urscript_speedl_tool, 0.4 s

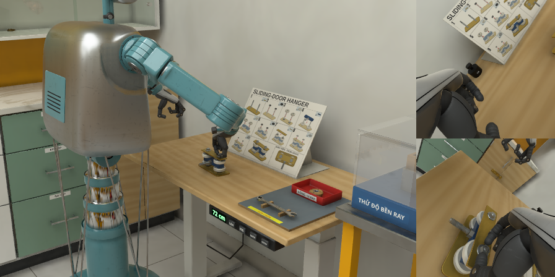R 47 682 1894, 1 100 -1, -38 1 93, 8, tips 18 30 106, 18 64 108, 6 43 74. L -161 607 2174, 0 100 0, -96 0 -29, 27, tips 16 -18 106, 17 -76 107, 6 -44 74. Base. Camera 749, 0 31 95, 100 0 0

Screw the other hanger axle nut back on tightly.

speedl(in_tool([0.006, 0.003, -0.001, 0.00, 0.01, -1.96]), a=5) # right
rq_move(232) # right
set_thumb([0.000, 0.000, 0.000]) # right
set_index([0.000, 0.000, 0.000]) # right
set_middle([0.000, 0.000, 0.000]) # right
speedl(in_tool([0.000, 0.000, 0.000, 0.00, 0.00, 0.00]), a=5) # left
rq_move(183) # left
set_thumb([0.000, 0.000, 0.000]) # left
set_index([0.000, 0.000, 0.000]) # left
set_middle([0.000, 0.000, 0.000]) # left
set_base([0.000, 0.000, 0.000])
